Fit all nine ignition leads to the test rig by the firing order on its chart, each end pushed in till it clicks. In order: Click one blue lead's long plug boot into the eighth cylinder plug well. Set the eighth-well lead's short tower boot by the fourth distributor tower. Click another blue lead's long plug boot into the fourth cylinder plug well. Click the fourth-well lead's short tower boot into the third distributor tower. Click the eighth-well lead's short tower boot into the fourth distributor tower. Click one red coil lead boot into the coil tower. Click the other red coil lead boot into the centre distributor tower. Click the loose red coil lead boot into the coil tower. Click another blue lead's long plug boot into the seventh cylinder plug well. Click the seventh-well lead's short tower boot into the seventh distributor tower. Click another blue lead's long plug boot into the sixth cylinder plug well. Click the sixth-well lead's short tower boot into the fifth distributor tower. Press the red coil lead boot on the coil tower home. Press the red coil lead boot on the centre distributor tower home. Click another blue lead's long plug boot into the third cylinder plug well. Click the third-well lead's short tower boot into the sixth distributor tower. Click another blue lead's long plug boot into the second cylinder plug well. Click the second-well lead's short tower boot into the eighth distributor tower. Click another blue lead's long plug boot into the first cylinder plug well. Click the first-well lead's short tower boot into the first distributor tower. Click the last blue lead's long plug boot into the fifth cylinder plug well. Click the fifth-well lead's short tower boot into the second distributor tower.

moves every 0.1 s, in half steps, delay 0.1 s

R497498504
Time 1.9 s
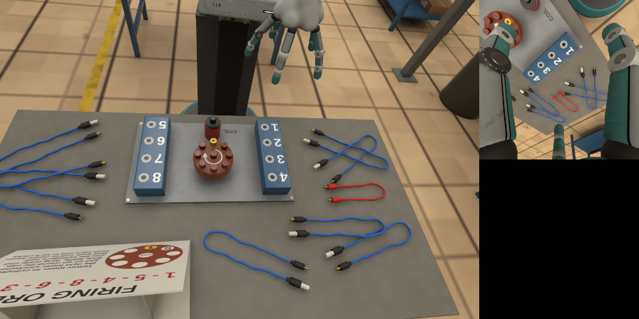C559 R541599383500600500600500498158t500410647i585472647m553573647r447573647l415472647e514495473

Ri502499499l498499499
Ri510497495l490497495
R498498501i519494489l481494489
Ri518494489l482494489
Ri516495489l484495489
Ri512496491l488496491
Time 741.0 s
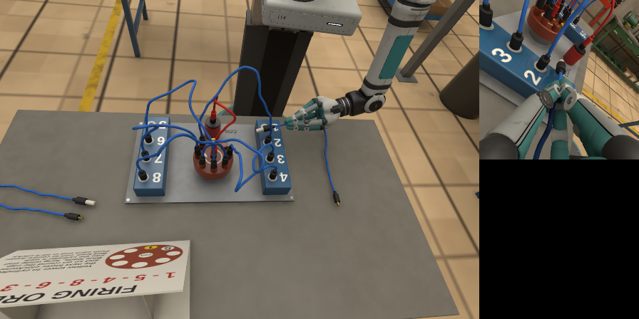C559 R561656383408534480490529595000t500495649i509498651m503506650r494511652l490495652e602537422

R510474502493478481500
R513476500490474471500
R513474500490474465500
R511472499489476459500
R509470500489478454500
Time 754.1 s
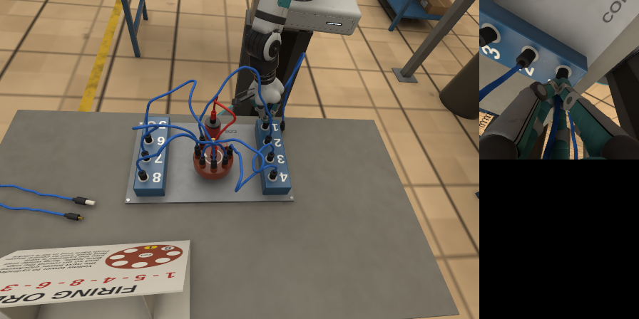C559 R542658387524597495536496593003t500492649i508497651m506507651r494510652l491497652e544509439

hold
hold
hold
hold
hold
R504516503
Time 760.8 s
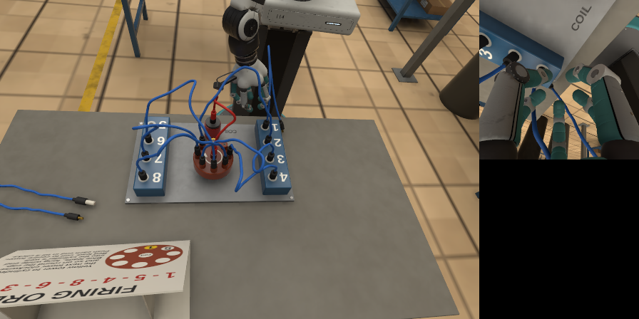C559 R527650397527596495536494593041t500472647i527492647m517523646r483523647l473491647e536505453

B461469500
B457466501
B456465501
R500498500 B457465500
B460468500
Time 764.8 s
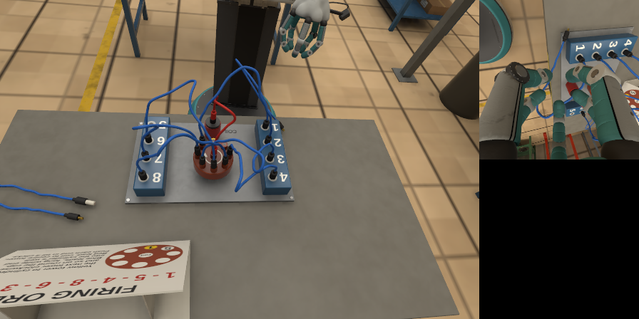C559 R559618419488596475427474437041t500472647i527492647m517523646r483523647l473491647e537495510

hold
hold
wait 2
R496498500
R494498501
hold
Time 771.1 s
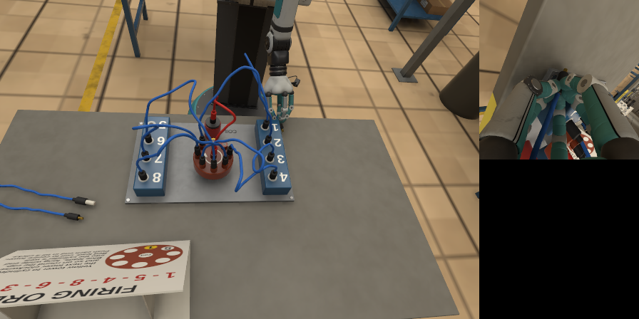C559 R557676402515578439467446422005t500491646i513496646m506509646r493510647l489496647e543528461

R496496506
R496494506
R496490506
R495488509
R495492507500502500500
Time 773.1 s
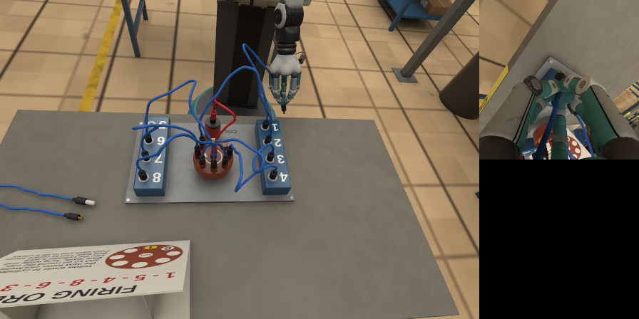C559 R557655409510591459490460409004t500491645i510497646m505509646r494509646l490496646e540508481

R499438507521480530500
R497442504519482529500
R497448504515482531500
R497452504510484533500
R499456503507486532500
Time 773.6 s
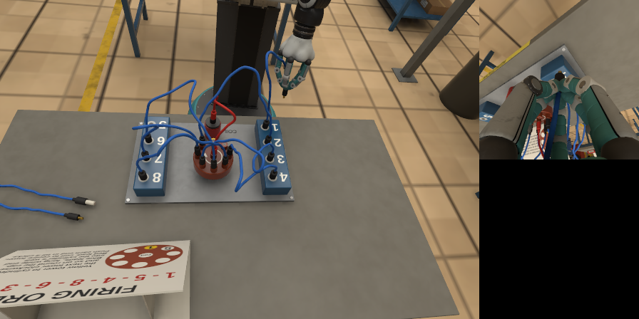C559 R556640410489596473516475404004t500491645i510497646m505509646r494509646l490496646e542503490

R497460504504488527500
R485460510502488521500
R469456518499486516500
R453454518498484514500
R441458516499482516500
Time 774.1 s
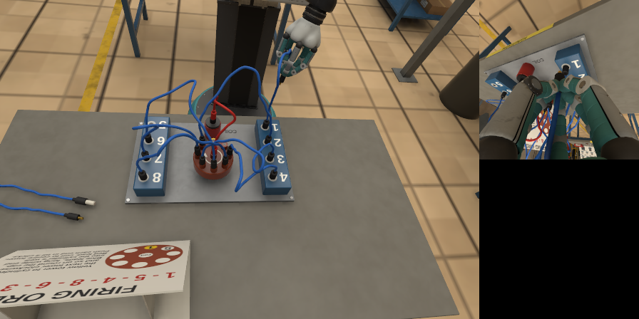C559 R549629413474592472533481407004t500491645i510497646m505509646r494509646l490496646e541499499

R436476505498486514500
R433494495499490512500
R437504491498494510500
R446506491497496508500
R469502495498496505500
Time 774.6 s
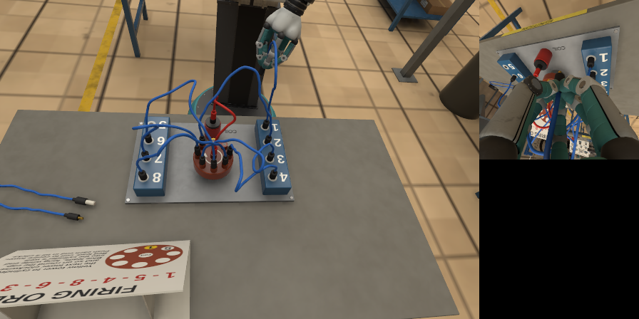C559 R533627411467589468543484411004t500491645i510497646m505509646r494509646l490496646e536498501

R489500501
R497498504
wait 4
R496498502
hold
hold
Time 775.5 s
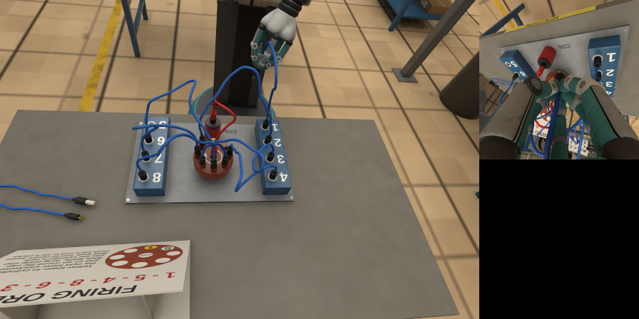C559 R531627411467588467544484412004t500491645i510497646m505509646r494509646l490496646e536498500

R497498504
hold
R494504492
R484516472498502501500
R478528455
R475534445498502501500
R474534442496504502500
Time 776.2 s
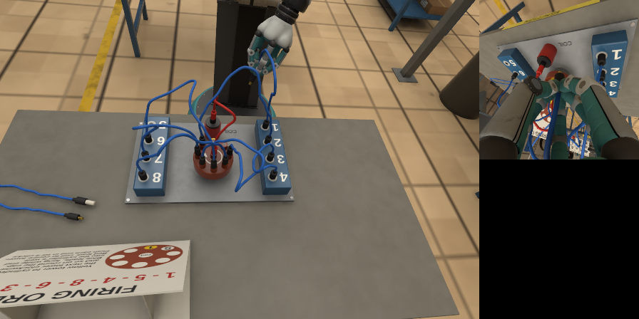C559 R528632404466588467543484411004t500491645i510497646m505509646r494509646l490496646e537502490

R472534443
R471530445496502502500
R469526446
R468520449499502498500
R468514453504502494500
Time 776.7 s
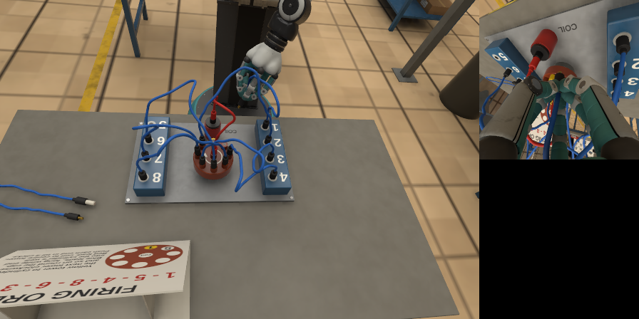C559 R521641388464587467541483410004t500491645i510497646m505509646r494509646l490496646e535511476

R468508458507500492500
R465506461507500492500
R465504461505502491500
R465504459505502491500
R463504460507500492500
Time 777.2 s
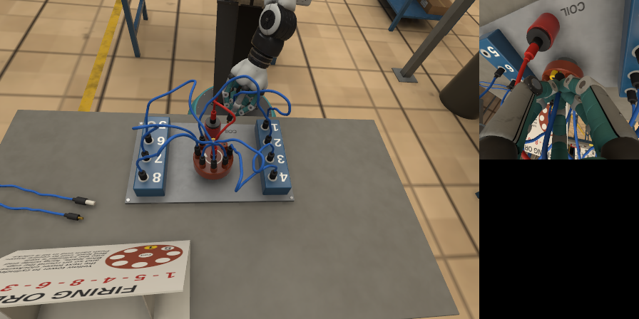C559 R512643376470591473538486409004t500491645i510497646m505509646r494509646l490496646e529518467

R465506461507500492500
R471506468505500493500
R476506478504500494500
R483508484504500494500
R483510484504500494500
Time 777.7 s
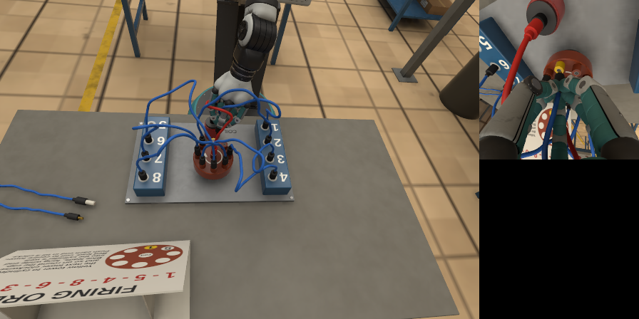C559 R505646367475594478538489408004t500491645i510497646m505509646r494510646l490496646e525524462

R486508489503500496500
hold
R498498501
hold
hold
R497502499
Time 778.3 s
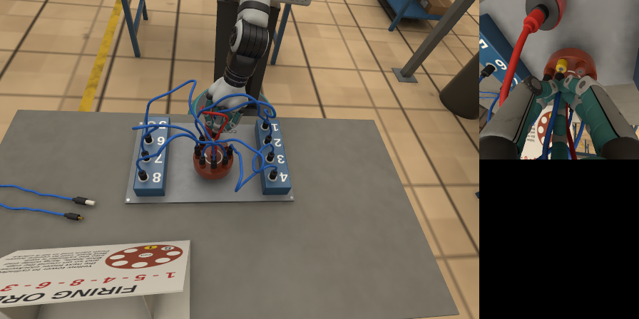C559 R503648365478595480537489408004t500491645i510497646m505509646r494510646l490496646e523527460

R497506499502500499500
R498506501
R498506501
R499506503
R499508503
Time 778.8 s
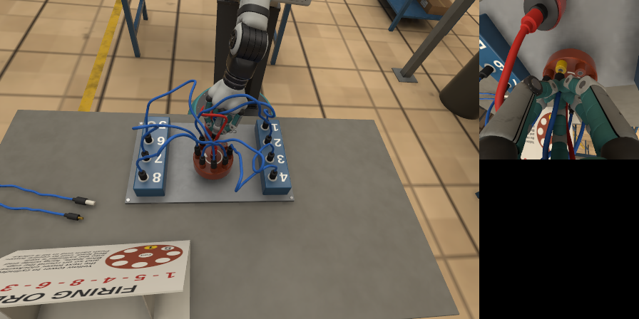C559 R503649364478595480537490408004t500491645i510497646m505509646r494510646l490496646e523529459

R499508503
R498506501
hold
hold
R494504501
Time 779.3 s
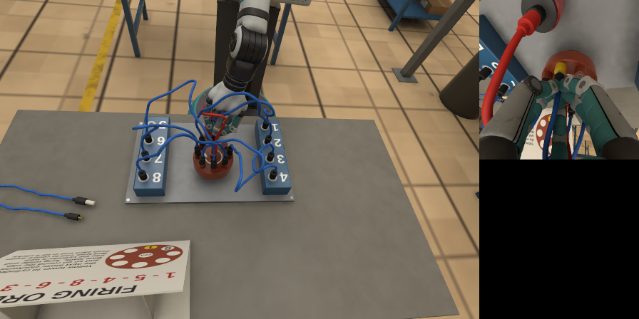C559 R503651364478595480537490408004t500491645i510497646m505509646r494510647l490496646e523530458

R491506500
R493510499
R494512501
R494516501
R495518503
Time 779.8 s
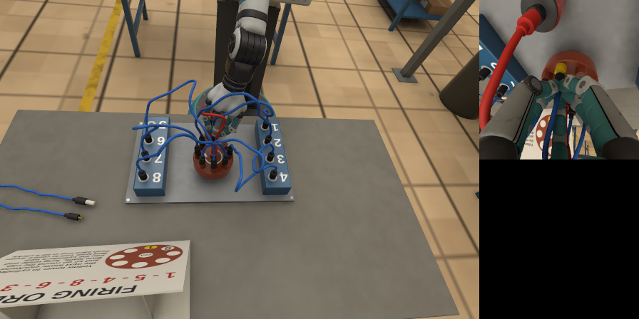C559 R502651364478596480537490408004t500491645i510497645m505509646r494510647l490495646e523531457

hold
hold
R494510501
R494502501504500498500
R490500498507500492500
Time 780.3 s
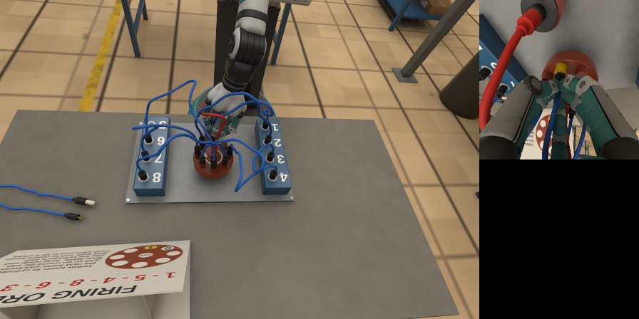C559 R502651364479596481537490408004t500491645i510497646m505509646r494510647l490495646e523531457

R488502497510500488500
R488504497508500489500
R490508498505500493500
R493512499
R494516501502500499500
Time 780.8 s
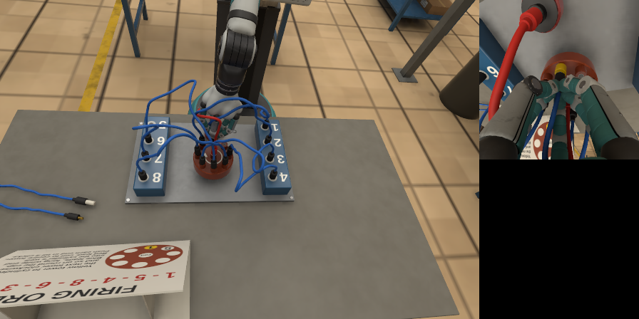C559 R501652363486598487536493407004t500491645i510497646m505509646r494510647l490495646e520534455

hold
hold
hold
R495518503
R495522503
R495522503
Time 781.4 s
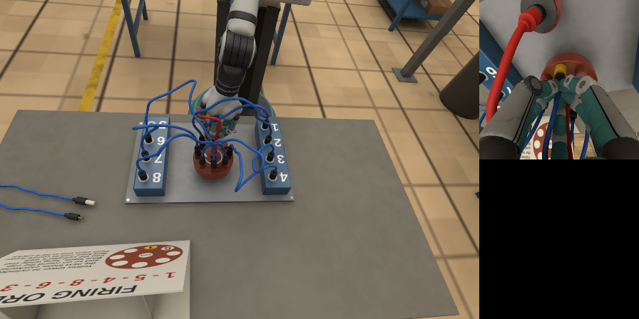C559 R501653363486598487536493407004t500491645i510497646m505509646r494510647l490495646e520535455

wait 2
R495512503
R494506501
R496502500
R496498502
R496494502
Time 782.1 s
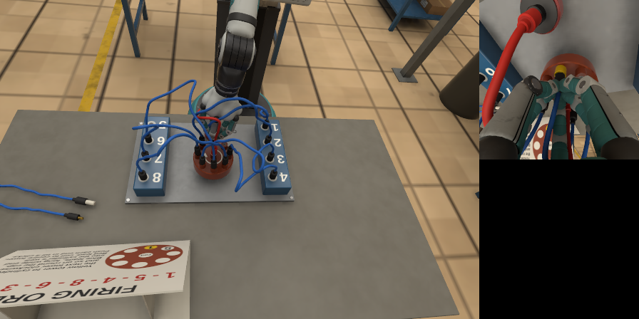C559 R501653363486598487536493407004t500491645i510497646m505509646r494510647l490495646e520534455

R496490502
hold
hold
R496494502t500514490i479506484m487481483r513480483l522509483
R498496501t500501496i493502493m496493492r504492492l507504492
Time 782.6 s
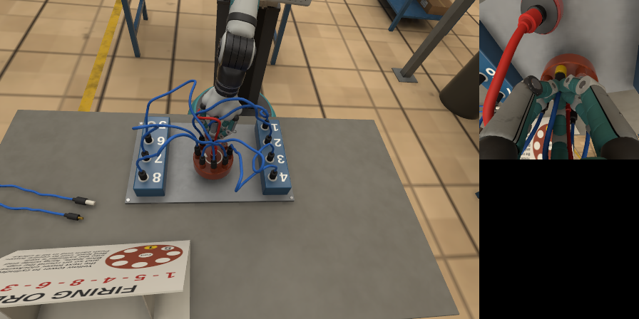C559 R501653363486598488537493407004t500491645i510497646m505509646r494510647l490495646e520534455

Rt500487500i510496499m507508499r493507498l490498499
R498496501t500482501i516494501m511514501r489513500l483497500
Rt500483503m512515503r488515502l482496502
R498494501t500492501m507509502r490513502l484497502
Rt500496501i504499501r493509502l489498502
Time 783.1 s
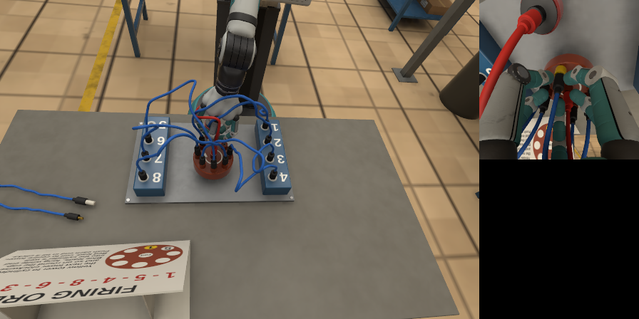C559 R501653363486598487536493407037t500473646i524492646m515521646r485521646l476491646e520534455

R497496499502500499500r496505501l492499501
Rl496499500
R496496502t500503498i496502498m497496498r502496498l504501498
Rt500509496i489504495m493490495r508489495l514504495
Rt500514494i482506491m489484491r513483491l521506491
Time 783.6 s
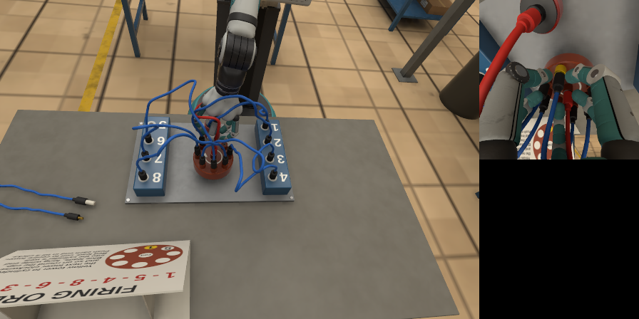C559 R501653363485598487536493407036t500475645i522493645m514519645r483523645l473491645e520534455

Rt500515493i480506489m487483489r514481489l522507489
R496500500t500492504i510496505m506509505r496505505l493498505
R493504499t500487506r491513509l484495509
R493506499r489515509l481495509
R496508500r493510504l487496504
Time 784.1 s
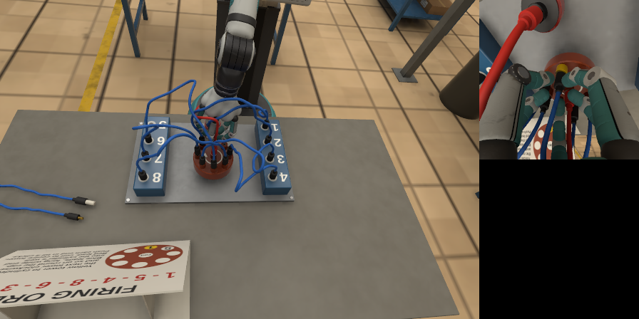C559 R500653363485598488536494407038t500473646i524492646m515521646r483523648l475491647e520535455

R496508502l490498502
R496510502l491499502
R496508502r499500500l493501502
Rr501499499l494501502
Rr502498499l495502502
Rr502497499
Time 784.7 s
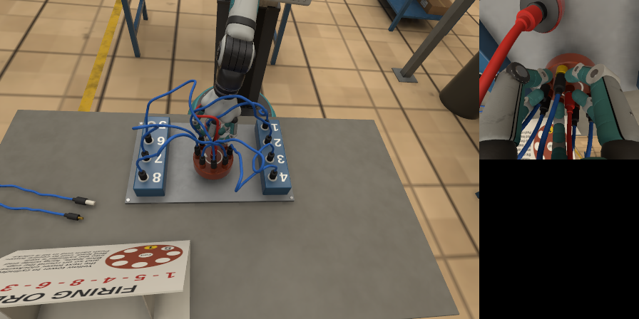C559 R500654363485598487536494407043t500472647i526491647m516523647r481527648l471489647e520536454

Rr502497499
Rr502497498l496503502
R497508504r502497498
hold
R497508504r501498499l497503501
Rr501499500l497504501
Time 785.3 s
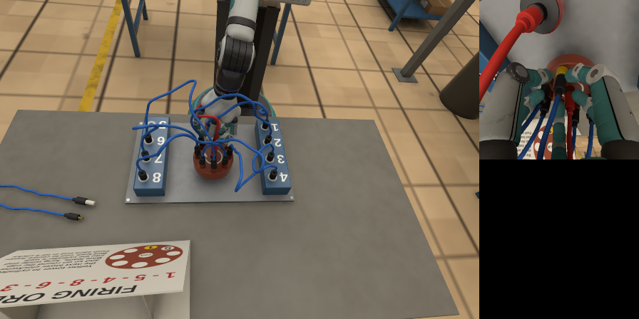C559 R500655363485598488536494407040t500472647i526491647m516523647r483523646l472490648e520536454

R497502504
Rr500500501l498504500
hold
hold
R500498504l499503500
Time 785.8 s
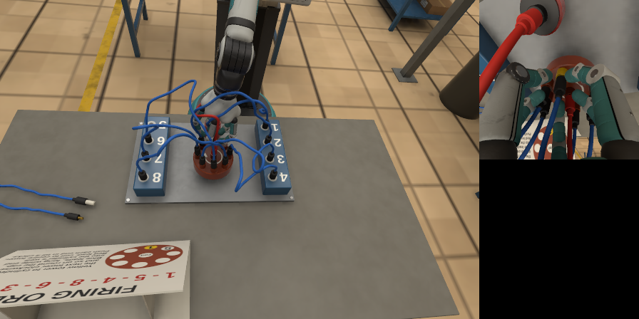C559 R500655363485598488536494407040t500472647i526491647m516523647r484522647l472491648e520536454

R504492507
R504486507500498500500
R503480505498498501500l501500499
R501476502496500502500
R501474502497500504500l501499499
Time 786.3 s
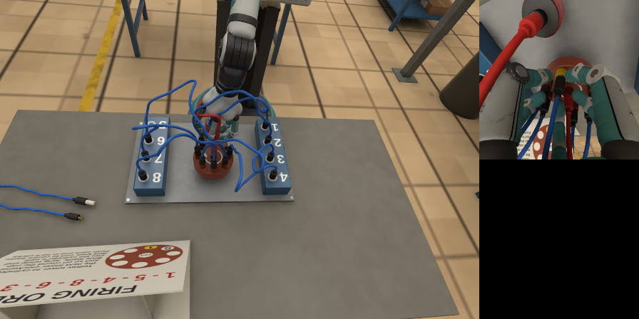C559 R501653364485598487537493407039t500472647i526491647m516523647r484522647l472494647e521533456

R501478502l501499500
Rr499500500l501498500
R497490499500500500500
hold
R500490500r499501499
R512484510495500504500
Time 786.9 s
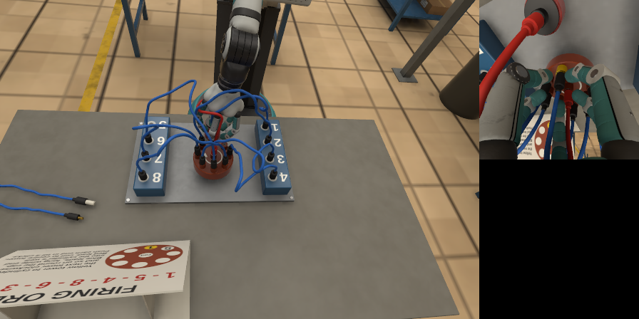C559 R502651364483598486537493407039t500472647i526491647m516523647r484523647l474491646e521531457

R522480518493500508500
R527478523491500509500r499500500l499500500
R528478526491498509500
R531480532491498509500l499499500
R532482538489500510500r500500501
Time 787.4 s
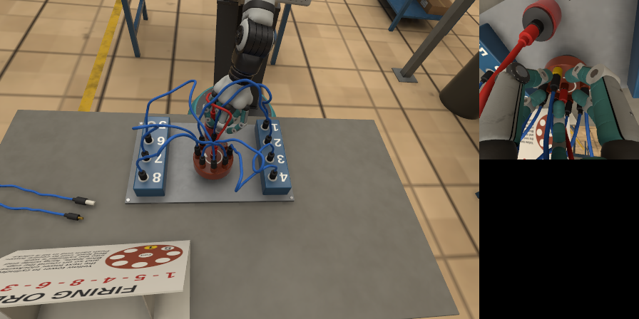C559 R508647369476595479538489408040t500472647i526491647m516523647r483523646l473492646e527523463

R532482542490498512500
R532482547490498512500
R531484545490498512500
R526488539492498511500r501500500l501501500
R514494524494500505500
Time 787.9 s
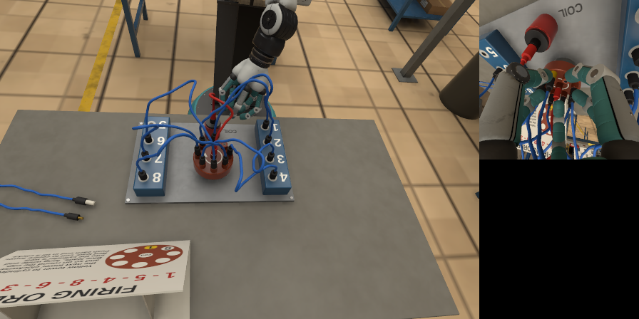C559 R516643380467589470541484410040t500472647i526491647m516523647r483523647l473491647e533514472

R503498510
R496498502500500500500
hold
R499498503
hold
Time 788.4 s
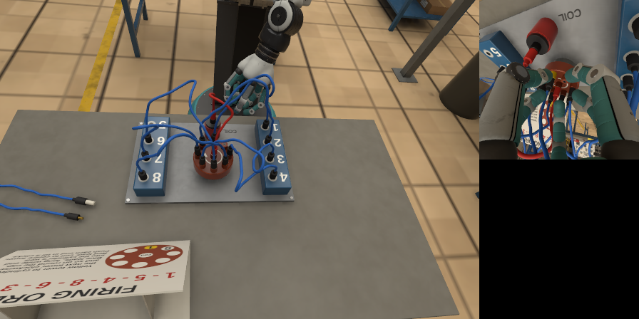C559 R517642382466588468541484410040t500472647i526491647m516523647r484523647l474492646e534513473

R499496507
R502492528500502500500
R508484552499504498500
R512478574496506497500
R510474589496508495500
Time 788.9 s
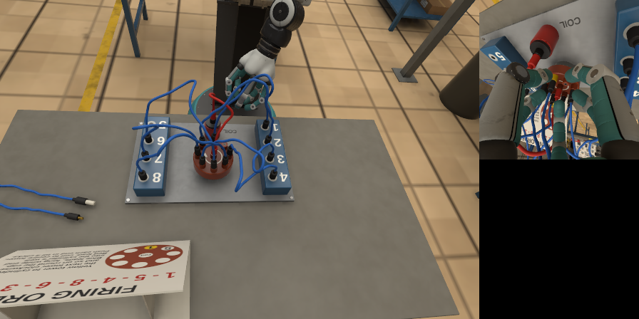C559 R519641388465588468540483410040t500472647i526491647m516523647r484523647l474492646e534510477

R498472592497512490500
R487470591502516486500
R472468587506518481500
R460468582506520477500
R461474570506520479500
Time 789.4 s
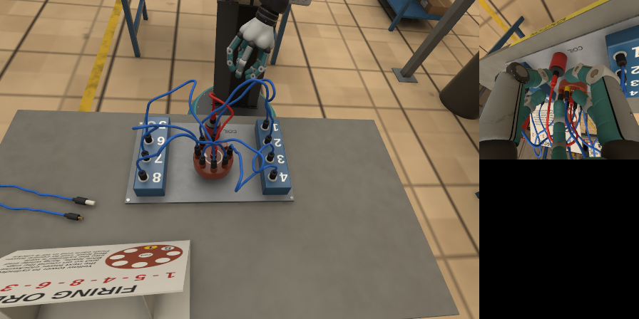C559 R516632414473592473524479405040t500472647i526491647m516523647r484523647l474492646e530497501

R469478555504516485500
R482486531502508490500
hold
hold
hold
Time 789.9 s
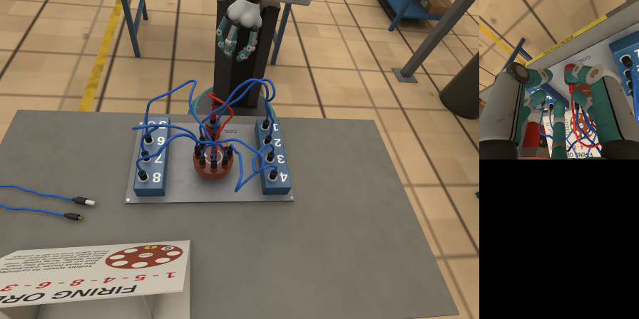C559 R511629424480595476513479403040t500472647i526491647m516523647r484523647l474492646e528495509

hold
hold
B501498500
B503493500
B505485500
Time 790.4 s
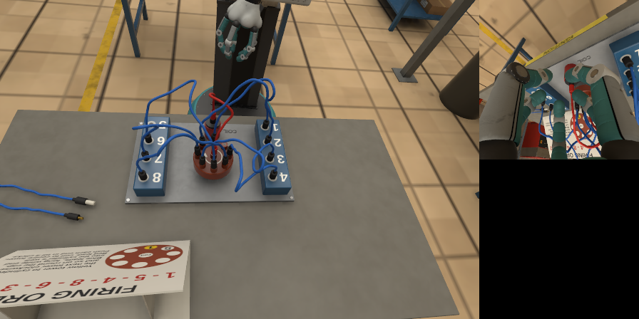C559 R511629424480595476513479403040t500472647i526491647m516523647r484523647l474492646e527495508

B508477500
B512470500
B515463500
B516457500
B518451500
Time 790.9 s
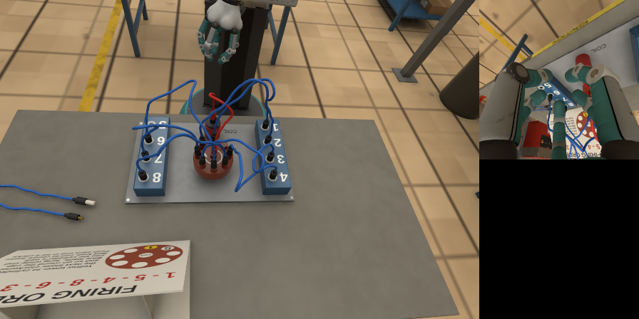C559 R492629417480595477513479403040t500472647i526491647m516523647r484523647l474492646e509495501

B520446500
B522442500
B524439499
B525437499
B525436500
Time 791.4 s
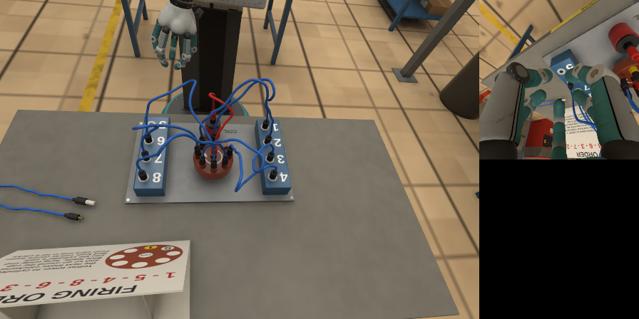C559 R463629406480595477513479403040t500472647i526491647m516523647r484523647l474492646e483495492

B524435500
B524435500
B524437500
B523439500
B522443500
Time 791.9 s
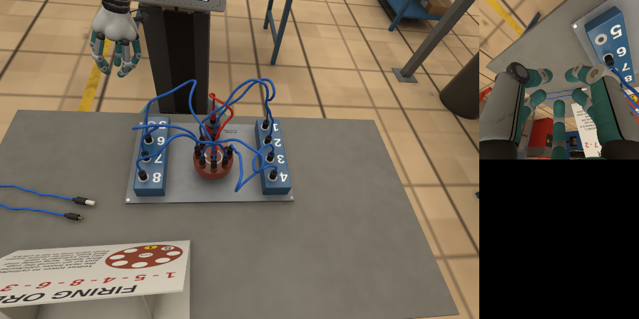C559 R424629392480595477513479403040t500472647i526491647m516523647r484523647l474492646e441495477

B520447500
B518452500
B516458500
B514464499
B511471499
